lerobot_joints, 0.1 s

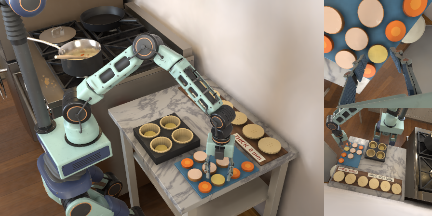R joints 23 48 -40 90 36 56 62, 387 -419 849, 0 0 -100, 69 -72 0, 64. Torso joints 308. Base. Camera -293 -1140 1941, 41 67 -62, 83 -55 -4
{"j1.pos": 22.6, "j2.pos": 48.2, "j3.pos": -40.4, "j4.pos": 89.7, "j5.pos": 35.6, "j6.pos": 55.5, "j7.pos": 62.1, "grip.pos": 46, "t1.pos": 308.0, "forward.pos": 0.0, "left.pos": 0.0, "turn_left.pos": 0.0}

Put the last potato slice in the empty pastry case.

{"j1.pos": 23.0, "j2.pos": 49.0, "j3.pos": -39.8, "j4.pos": 89.9, "j5.pos": 36.2, "j6.pos": 54.4, "j7.pos": 61.7, "grip.pos": 46, "t1.pos": 308.0, "forward.pos": 0.0, "left.pos": -0.1, "turn_left.pos": 0.0}
